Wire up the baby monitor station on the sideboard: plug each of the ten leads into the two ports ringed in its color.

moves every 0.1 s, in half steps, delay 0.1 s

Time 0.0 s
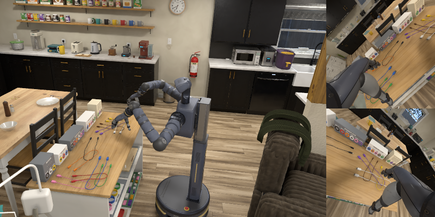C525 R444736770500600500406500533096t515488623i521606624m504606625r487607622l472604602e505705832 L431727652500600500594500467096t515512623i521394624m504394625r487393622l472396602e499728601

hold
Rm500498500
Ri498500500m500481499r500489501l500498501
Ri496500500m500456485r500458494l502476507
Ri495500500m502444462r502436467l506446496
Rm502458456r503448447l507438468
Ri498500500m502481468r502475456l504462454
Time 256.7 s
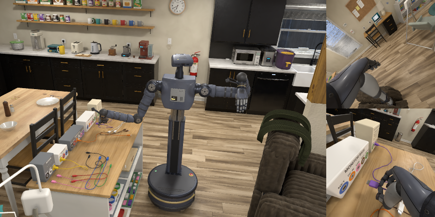C525 R363787767461592504523505597000t517537606i519553608m507545563r490543556l478541551e452763756 L639685656500600500515500599096t515512623i521394624m504394625r487393622l472396602e677686732

B555500500
B546500500
R501498504 B536500500
B523500500
B510500500
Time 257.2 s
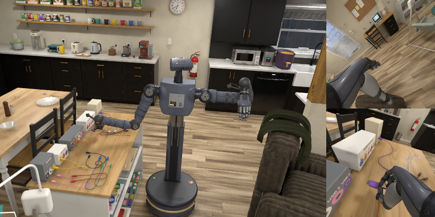C525 R359787740461592505523504597000t517537606i519553608m507545563r490543556l478541551e448763729 L635685628500600501515499599096t515512623i521394624m504394625r487393622l472396602e673686705

hold
hold
hold
hold
hold
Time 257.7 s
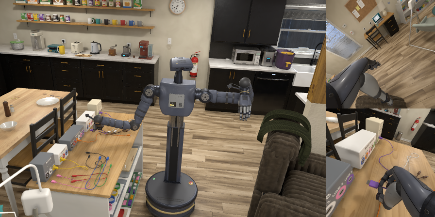C525 R358786738461592504523505597000t517537606i519553608m507545563r490543556l478541551e447763726 L635684627500600500515500599096t515512623i521394624m504394625r487393622l472396602e672686703

R492508503
R484516508497500499500
R476524514494500499500
R468530514493498497500
R467530512494498499500
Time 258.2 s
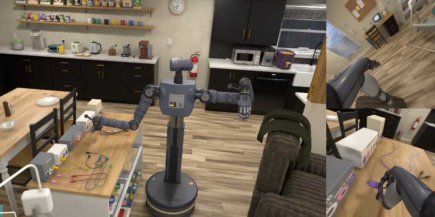C525 R355790739462592503523507597000t517537606i519553608m507545563r490543556l478541551e445762727 L635684627500600500515500599096t515512623i521394624m504394625r487393622l472396602e672686703

R468522509494498499500
R471512507
R474502508
R479500504
R485500503
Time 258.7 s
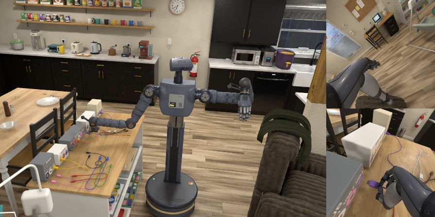C525 R347795742463593499521510597000t517537606i519553608m507545563r490543556l478541551e439759727 L635684626500600500515500599096t515512623i521394624m504394625r487393622l472396602e672686703

R491500501
hold
hold
R500500500
hold
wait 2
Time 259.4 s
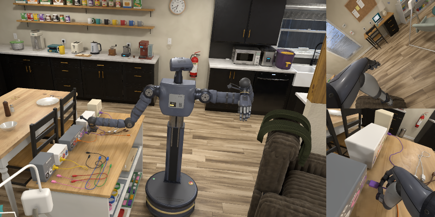C525 R345795742463593499521510597000t517537606i519553608m507545563r490543556l478541551e437758727 L635684626500600500515500599096t515512623i521394624m504394625r487393622l472396602e672686703

R494500499501500502500
R492500498
R492500498
R493500500
R491500501
R492498503
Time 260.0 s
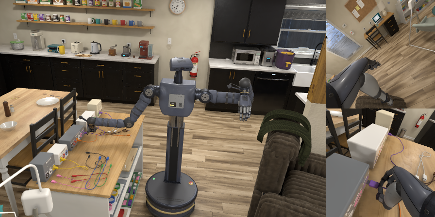C525 R343795742462593499521510597000t517537606i519553608m507545563r490543556l478541551e436757727 L635684626500600500515500599096t515512623i521394624m504394625r487393622l472396602e672686703

R492498503
R491500501
hold
hold
hold
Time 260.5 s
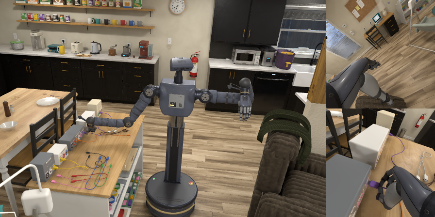C525 R342795742462593499521510597000t517537606i519553608m507545563r490543556l478541551e434756727 L635685626500600500515500599096t515512623i521394624m504394625r487393622l472396602e672686703

R490500499t502508496i502493496
R486500500t502510495i502491494
R481498500
R477496498
R476496499
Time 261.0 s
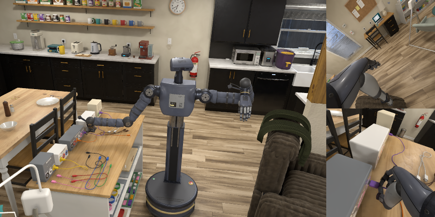C525 R341795742463593499522509597000t516537606i519553608m507545563r490543556l478541551e433755727 L635685626500600500515500599096t515512623i521394624m504394625r487393622l472396602e672686703

R474496500
R475496502
R472496502
hold
hold
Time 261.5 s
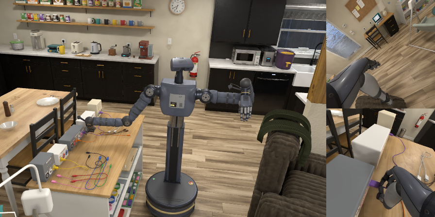C525 R340795742463593499522509597000t516538606i519554608m507545563r490543556l478541551e431753727 L636685626500600500515500599096t515512623i521394624m504394625r487393622l472396602e672686703

R485498503
R498498504
R502500503
R506500501
R506498501
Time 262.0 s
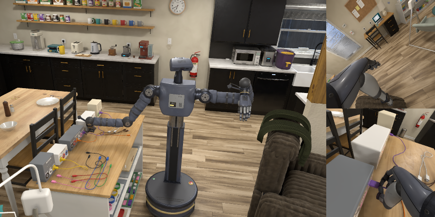C525 R340795742462592499521510597000t516538606i519553608m507545563r490543556l478541551e433755727 L634684626500600500515500599096t515512623i521394624m504394625r487393622l472396602e672686703

R506498501502500499500t502508496i502492496
Rt502509495i502491495
hold
Rt500507496i499492495
Rt500509495
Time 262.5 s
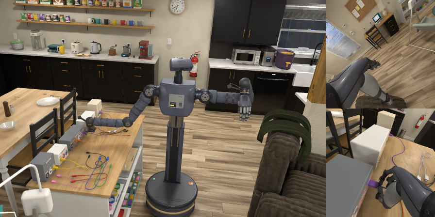C525 R341795742462593500521509597000t518537607i521553609m507545563r490543556l478541551e433755727 L634684626500600500515500599096t515512623i521394624m504394625r487393622l472396602e672686703

R500500500t500507496i500493495m500499501r500500501
Rt500502498i500500498m499499504r500499502l501499503
R502500499t500496499i499508499m499499508r500499505l501497505
Rt500493501i498510500m500498508r500498505l500498504
R502498499t500493501i499510500m500500504l500499503
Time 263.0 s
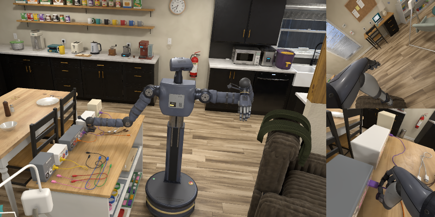C525 R340795742462593500521509597000t517536606i519555607m506544567r490542558l479540554e433755727 L635684626500600500515500599096t515512623i521394624m504394625r487393622l472396602e672686703

R503492501t500496500i499505500m500500502r500500502
R509482499i500501500m500500502r500500502l501500502
R517472496m500500502r500500502
R529466493500498500500m500500502r500500502l501500502
R541460492500494500500r500500502e532520508
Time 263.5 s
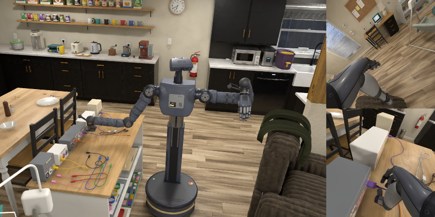C525 R342791741462593500521509597008t517530606i518564608m506543573r490541563l479539558e435756727 L634684626500600500515500599096t515512623i521394624m504394625r487393622l472396602e672686703

R546462489500484500500m500500501l500500502e540526517
R544470487500472500500l500500501
R541482485502460499500r500499501
R533490485502448499500
R528496484502440499500
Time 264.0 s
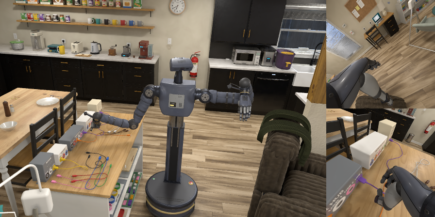C525 R354783738463593493502508600008t517530606i518563608m506543574r490541565l479539559e446763731 L635685626500600500515500599096t515512623i521394624m504394625r487393622l472396602e672686703

R525498483500438500500e551516560
R525500483500438500500e547510565
R525500483500436500500e544506567
R525500483501436502500e541502566
R525500483501436502500e535496568
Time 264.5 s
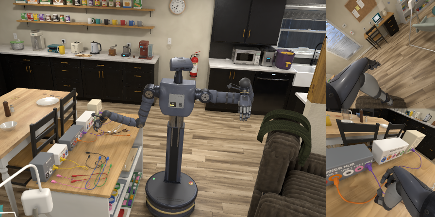C525 R361782733473593475448507585008t517530606i518563608m506543574r490540566l479539559e459767746 L635684626500600500515500599096t515512623i521394624m504394625r487393622l472396602e672686703

R525500483500436500500e528490568
R524500482500436500500e522484569
R524498482500436500500e515478569
R524498482498438501500e509474568
R524500482498438501500
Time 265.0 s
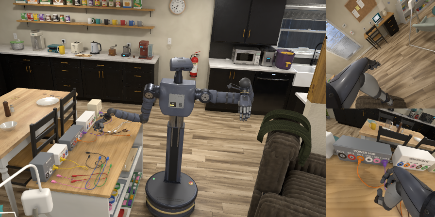C525 R369782728491593465409506541008t517530606i518563608m506543574r490540566l479539559e466764765 L635684626500600500515500599096t515512623i521394624m504394625r487393622l472396602e672686703

R524500482498436501500
R524500482500436500500
R523500480500436500500
R523500480498436501500
R523500480498436501500
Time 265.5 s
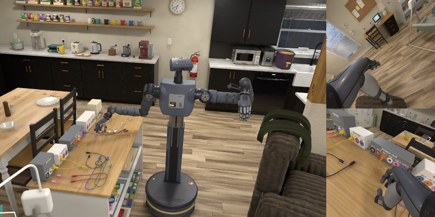C525 R376782723511593466401505484008t517530606i518563608m506543574r490540566l479539559e464755781 L635684626500600500515500599096t515512623i521394624m504394625r487393622l472396602e672686703

R523500480498436501500
R524500479498436501500
R524500479498436501500
R524498479498436501500
R526498478498436501500
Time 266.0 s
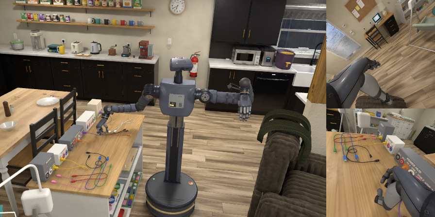C525 R383782718527593476427504432008t517530606i518563608m506543574r490540566l479539559e454746788 L635684626500600500515500599096t515512623i521394624m504394625r487393622l472396602e672686703

R526500478497436499500
R524500479497436499500
R525500476498436501500
R525498476498436501500
R526498478499436498500
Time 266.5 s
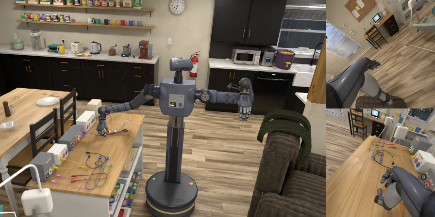C525 R390782713536593494477502403008t517530606i518563608m506543574r490540566l479539559e440741785 L635684626500600500515500599096t515512623i521394624m504394625r487393622l472396602e672686703

R526500478499436498500
R526500478498438501500
R524498479498442501500
R522498483499448498500
R518500488499458498500
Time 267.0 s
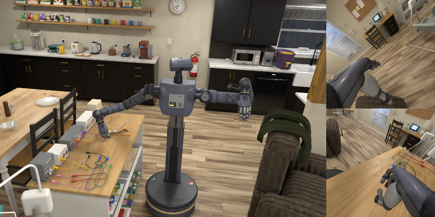C525 R397782708533593513534501406008t517530606i518563608m506543574r490540566l479539559e427737776 L634684626500600500515500599096t515512623i521394624m504394625r487393622l472396602e672686703

R512500492499472498500
R507500496500486500500
hold
hold
R500500500500500500500
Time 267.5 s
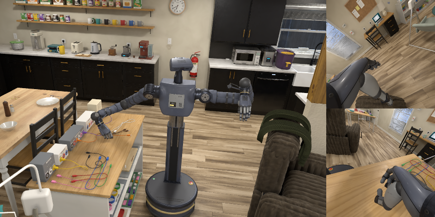C525 R400782706530593520555501416008t517530606i518563608m506543574r490540566l479539559e422735772 L634684626500600500515500599096t515512623i521394624m504394625r487393622l472396602e672686703

hold
B497500501
B488500501
B475500500
B461500500
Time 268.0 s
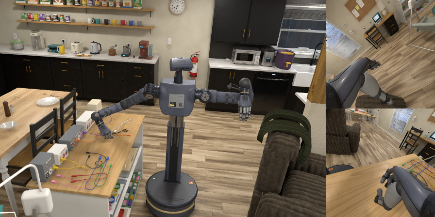C525 R400782708530593521555501416008t517530606i518563608m506543574r490540566l479539559e423735773 L635685628500600501515499599096t515512623i521394624m504394625r487393622l472396602e673686705

B450500500
B443500500
R501498504 B438500500
B436500500
B438500501
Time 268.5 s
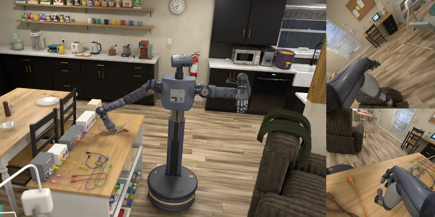C525 R405782737530593520555501416008t517530606i518563608m506543574r490540566l479539559e427735799 L639684658500600500515500599096t515512623i521394624m504394625r487393622l472396602e676686731

B443500501
B450500501
B460500500
B472500500
B485500500
